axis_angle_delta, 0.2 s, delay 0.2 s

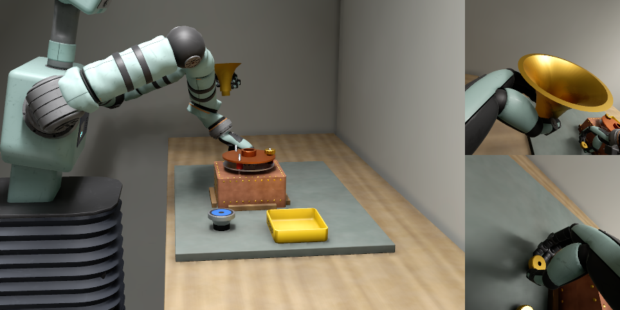R 517 18 885, 0 0 -100, 94 -34 0, 19, tips 13 25 104, 20 55 105, 5 57 104. L 498 304 1078, 0 -95 -31, -100 0 0, 28, tips 13 -19 104, 20 -59 105, 5 -60 105. Base. Camera 349 -1661 1363, 8 97 -25, 100 -9 -1

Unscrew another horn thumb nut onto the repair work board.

right position: 0.0 0.0 -1.2; gripper: 0.4; thumb: 0.1 1.0 -0.3; index: -0.1 -0.7 -0.2; middle: 0.0 -0.3 -0.1
left position: 0.0 0.0 0.0; rotation: 0.95 0.30 0.03 0.1; gripper: 1.4; thumb: 0.1 -1.3 -0.3; index: -0.1 0.8 -0.2; middle: 0.0 0.6 -0.2
